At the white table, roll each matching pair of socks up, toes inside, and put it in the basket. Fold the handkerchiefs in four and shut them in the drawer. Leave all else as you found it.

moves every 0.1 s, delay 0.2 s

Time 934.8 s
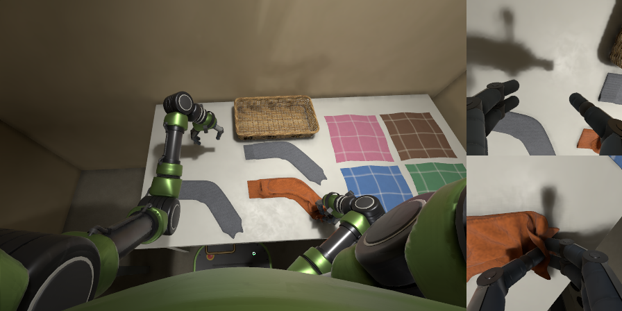C562 R592705296505600494562492422000t500492643i512508645m488508645e533647232 L473681370500600500598500518065t500542646i512460647m488460647e450644282 E497562

L439499499500495501500
L440499499500495500500
L442499499500496500500
L446499500500496500500
L453499500500497501500
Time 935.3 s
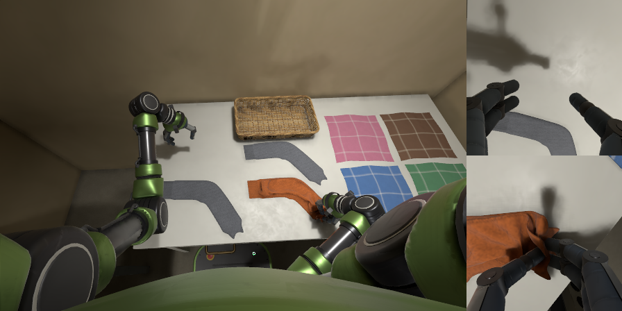C562 R592705296505600494562492422000t500492643i512508645m488508645e533647232 L445681370501600500597499525065t500542646i512460647m488460647e442645282 E497562

L461500499500497501500
L471499499
L480499499
L489499499500499500500
L495499499
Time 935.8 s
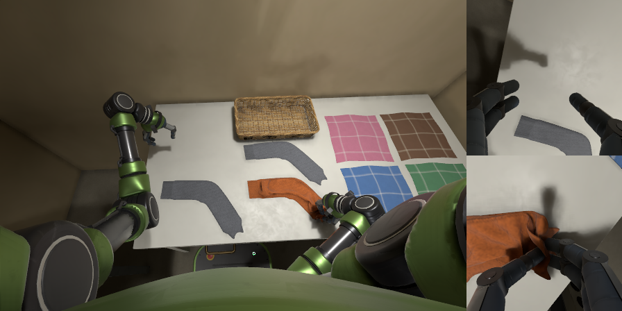C562 R592705296505600494562492422000t500492643i512508645m488508645e533647232 L427681370500600500596500529065t500542646i512460647m488460647e435643283 E497562

hold
hold
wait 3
L502500499
hold
hold
